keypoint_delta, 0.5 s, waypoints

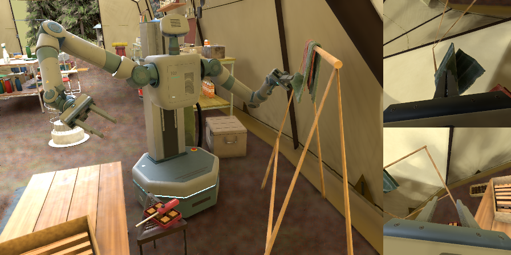R -316 315 901, 84 34 -42, -54 52 -66, 60. L 484 238 1298, 8 -18 -98, 75 66 -6, 3. Camera 1084, -1 34 94, 100 4 0

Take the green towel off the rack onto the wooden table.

R500500500 L459399502437578503459574497
